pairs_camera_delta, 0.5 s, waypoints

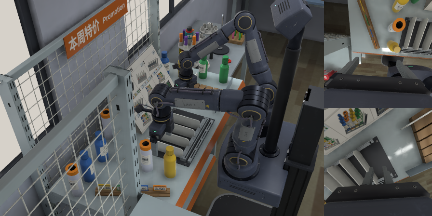R 118 -53 1863, 2 77 63, 77 -41 48, 26. L 0 131 1395, 2 77 64, 43 -58 69, 110. Base. Camera 1278, -2 -77 -64

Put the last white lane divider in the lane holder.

R: position x=+19 y=-87 z=+118 rotation rx=+0.8 ry=+34.2 rz=+28.0 | L: position x=+0 y=+0 z=+0 rotation rx=-0.1 ry=-0.1 rz=+0.1 | base forward=+0 left=+0 turn_left=+0.0
